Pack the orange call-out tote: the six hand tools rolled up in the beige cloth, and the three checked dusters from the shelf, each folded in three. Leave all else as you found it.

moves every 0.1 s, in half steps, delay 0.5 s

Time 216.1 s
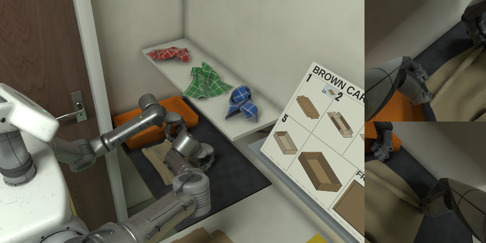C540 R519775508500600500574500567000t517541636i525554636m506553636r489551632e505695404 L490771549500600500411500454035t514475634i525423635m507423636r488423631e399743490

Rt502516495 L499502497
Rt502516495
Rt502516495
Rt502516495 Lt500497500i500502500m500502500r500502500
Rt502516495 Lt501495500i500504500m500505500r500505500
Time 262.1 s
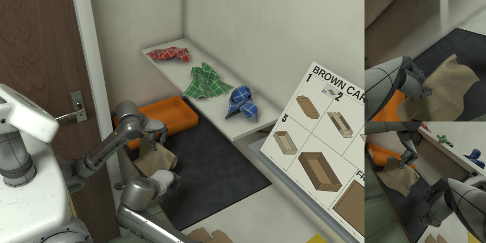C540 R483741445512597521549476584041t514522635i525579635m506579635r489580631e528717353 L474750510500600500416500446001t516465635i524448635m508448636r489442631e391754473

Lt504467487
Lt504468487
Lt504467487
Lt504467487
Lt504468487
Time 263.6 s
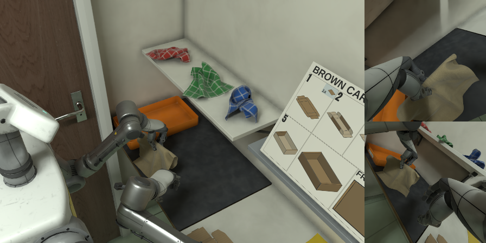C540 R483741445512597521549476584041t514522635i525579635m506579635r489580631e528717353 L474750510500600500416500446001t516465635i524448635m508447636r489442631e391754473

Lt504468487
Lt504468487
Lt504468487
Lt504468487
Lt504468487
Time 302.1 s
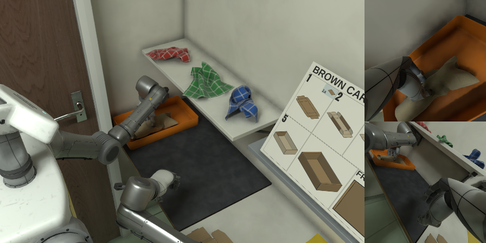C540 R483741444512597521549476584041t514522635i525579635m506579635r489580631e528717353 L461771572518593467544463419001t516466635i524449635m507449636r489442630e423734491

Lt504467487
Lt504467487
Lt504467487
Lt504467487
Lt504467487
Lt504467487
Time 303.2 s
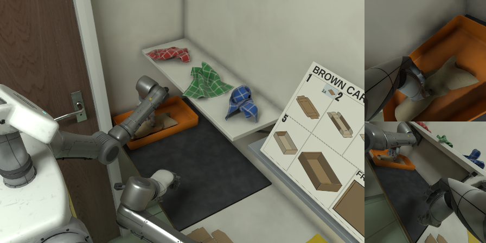C540 R483741444512597521549476584041t514522635i525579635m506579635r489580631e528717353 L461771572518593467544463419001t516466635i524449635m507449636r489442630e423734491

Lt504467487
Lt504467487
Lt504467487
Lt504467487
L499510495t503470489i497512494m498506496r500499500
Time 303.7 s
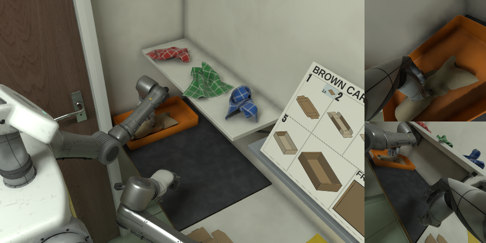C540 R483741444512597521549476584041t514522635i525579635m506579635r489580631e528717353 L461771572519593467544462419001t516466635i524449635m507448636r489442630e424734492

L498506496t501486495i500498500m500493500r500492501
L499504497t499504499i502483502m500482500r500483501
L498500499502500504500t498511500i501477501m500474503r500486500
L498496499t498514500i501479500m499480499r500489500
L497492501t498510500i499484498m499490499r500494500
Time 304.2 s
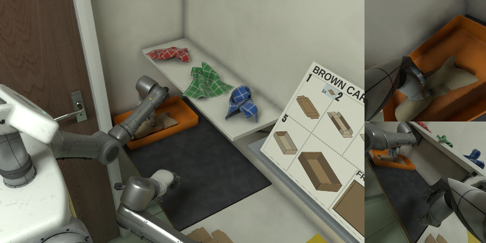C540 R483741444512597521549476584041t514522635i525579635m506579635r489580631e528717353 L461771572519593467544462419001t516466635i524449635m507448636r489442630e424734492

L496488500504500500500t500503500i499494499m500498498
L496490500t500499500i500499500
L497494501503500502500m500501500
L496494502503500502500
L495494504505500503500i500501500
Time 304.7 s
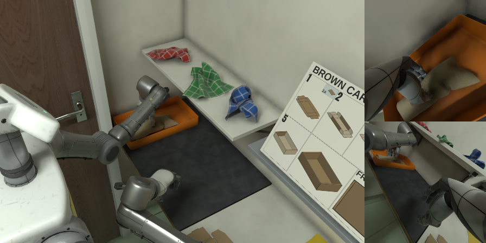C540 R483741445512597521549476584041t514522635i525579635m506579635r489580631e528717353 L461771573517593468545464418038t514477634i525423635m506422635r489424631e423734492

L495494504505500503500
L496492502505500503500
L497492501505502503500
L497488501507502504500
L496484500507502504500
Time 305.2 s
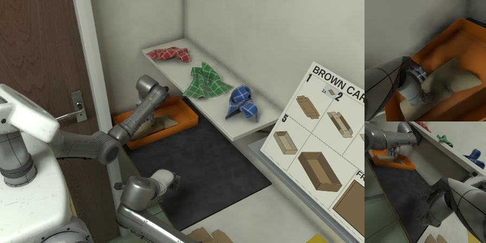C540 R483741445512597521549476584041t514522635i525579635m506579635r489580631e528717353 L460769574516595471545467417038t514476634i525422635m506422635r489422631e423734492

L495480497510504503500
L495476497510506503500
L495474497510508506500
L495470497510510506500
L493470496511510504500
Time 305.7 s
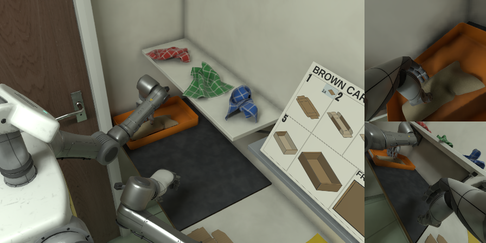C540 R483741445512597521549476584041t514522635i525579635m506579635r489580631e528717353 L459767576512596476545474415038t514476634i525422635m506422635r489422631e422735492

L491472495511510504500
L492472493511512504500
L493472489510514503500
L491474483511514502500
L493472477512518503500
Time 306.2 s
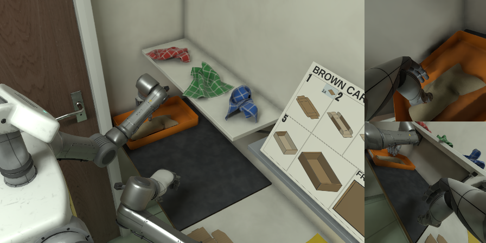C540 R483741445512597521549476584041t514522635i525579635m506579635r489580631e528717353 L458761576507599484540483410038t514476634i525422635m506422635r489422631e420736491

L491472472512522503500
L490470466513524501500
L490472462513524501500e461522484
L490472459511526502500
L490472459511526502500
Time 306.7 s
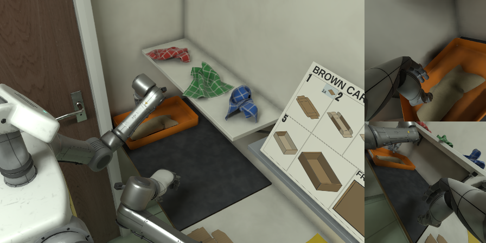C540 R483741445512597521549476584041t514522635i525579635m506579635r489580631e528717353 L456754574502600495529494405037t514476634i525422635m506422635r489422631e415740489

L490474459512526500500
L490476462512524500500
L493478465509522501500
L494482471506518501500
L493486477506514501500
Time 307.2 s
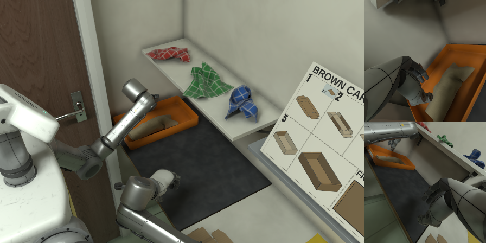C540 R483741445512597521549476584041t514522635i525579635m506579635r489580631e528717353 L453746564501600508504508400037t514476634i525422635m506422635r489422631e403748483

L496488484504510500500
hold
hold
hold
R503492499505500499500t500501500i500499500m500499500r500499500
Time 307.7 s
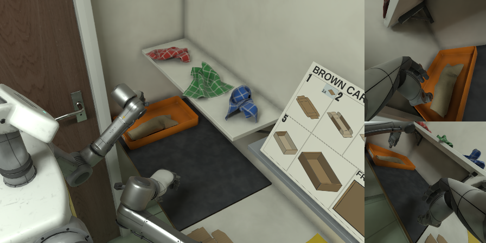C540 R483741445512597521549476584041t514522635i525579635m506579635r489580631e528717353 L451741556502599517485517403037t514476634i525422635m506422635r489422631e395751479

R508484502508500498500
R511478502511500497500
R512476503513500498500e510488487
R514474504514500497500
R516472505515502498500
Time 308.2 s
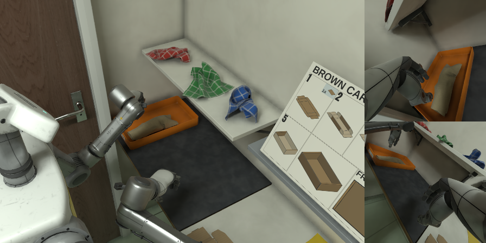C540 R483741445512597521549475584041t514522635i525579635m506579635r489580631e528717353 L451741556503598517483517403037t514476634i525422635m506422635r489422631e394751479

R516470505516502496500
R516470505516500496500
R517468506518500497500
R519468507520502498500
R519468507519502495500e510494480
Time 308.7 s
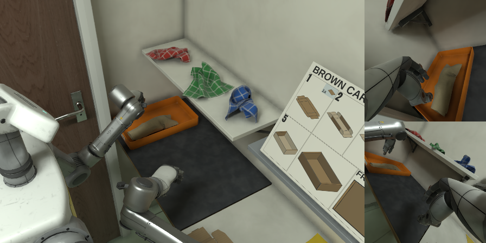C540 R487734447515593533548464580039t514523635i525578635m506578635r489579631e530715349 L451741556503598517483517403037t514476634i525422635m506422635r489422631e394751479

R519466507519500495500
R519464507518500497500
R519466507518500497500
R519466507518500497500
R519466507517500499500
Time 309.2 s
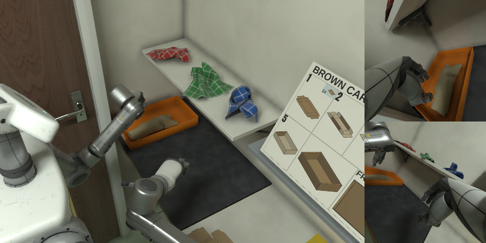C540 R493726450518586548548450572039t514523635i525578635m506578635r489579631e531714345 L451741556503598517483517403037t514476634i525422635m506422635r489422631e394751479

R519468507517500499500e505494484
R519468507516500500500e505494487
R517470506515500502500e505494487
R517470506513500501500e503496488
R517470506512500503500e501498491
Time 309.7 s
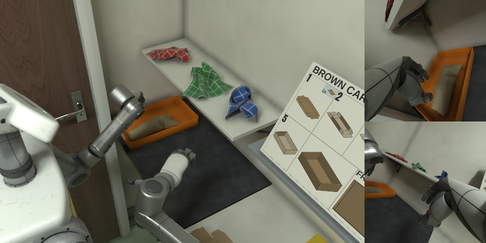C540 R498716453520577561546438563039t514523635i525578635m506578635r489579631e532714341 L451741556503598517483517403037t514476634i525422635m506422635r489422631e394751479

R516472505512502507500e500502493 L498498496
R516474505513506510500e497506501
R516472505514510515500
R516472505514512520500
R517470503514514523500
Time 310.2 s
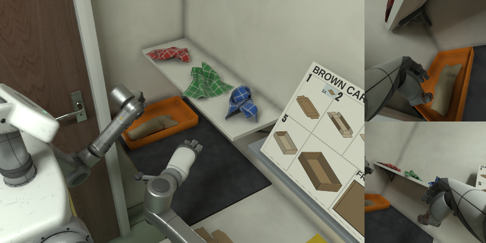C540 R503709456520569569546431556039t514523635i525578635m506578635r489579631e533712338 L451741556503598517483517403037t514476634i525422635m506422635r489422631e394751479

R517470503513516524500
R517472503515520525500e484520527
R516474505514520527500
R514474504514520527500
R514476504514522527500
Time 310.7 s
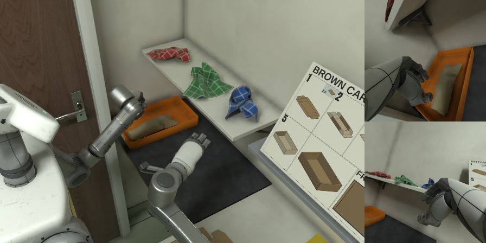C540 R508700458516563576562433542039t514523635i525578635m506578635r489579631e531716340 L451741556503598517483517403037t514476634i525422635m506422635r489422631e394751479

R514476504514522527500
R514478504514520527500e476516539
R514480504513520524500e480510537
R516484505512518519500
R513484505510516515500
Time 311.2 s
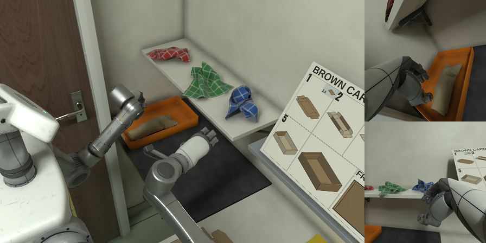C540 R512694460514557581581446523039t514523635i525578635m506578635r489579631e527720347 L451741556503598517483517403037t514476634i525422635m506422635r489422631e394751479

R512486507510516515500
R514486508511518513500
R514486508511518513500
R514486508511518513500
R513488510512518512500
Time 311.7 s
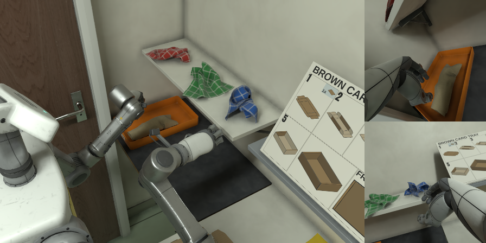C540 R516689462517550585593464503039t514523635i525578635m506578635r489579631e521725357 L451741556503598517483517403037t514476634i525422635m506422635r489422631e394751479

R514488511513520510500e482498534
R514490511512520512500e484496535
R513490510512520512500e482496534
R513490510511518509500
R510490511509518508500
